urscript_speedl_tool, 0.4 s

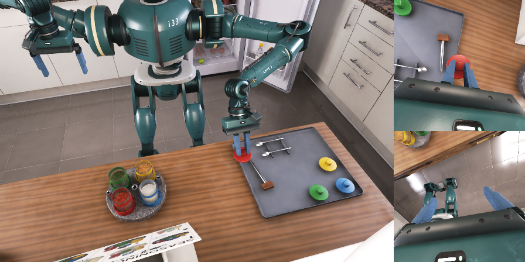R -424 456 686, 0 100 0, -99 0 -10, 110. L 140 670 526, 12 88 -47, -97 1 -25, 20. Base. Camera 785, -1 73 68, 100 2 0

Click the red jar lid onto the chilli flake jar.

speedl(in_tool([0.000, 0.000, 0.000, 0.00, 0.00, 0.00]), a=5) # right
rq_move(0) # right
speedl(in_tool([0.042, 0.242, -0.012, -0.22, 0.02, 0.34]), a=5) # left
rq_move(255) # left
set_base([0.000, 0.000, 0.000])
